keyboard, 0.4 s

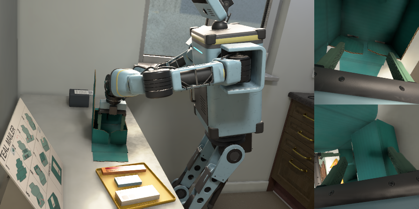R -176 528 1500, -43 62 -66, -15 67 73, 86. L -133 552 1289, 0 100 0, 98 0 19, 89. Base. Camera 636, 4 31 95, 99 -13 0

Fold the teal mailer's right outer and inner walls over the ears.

R> a1 f11 w5 x28
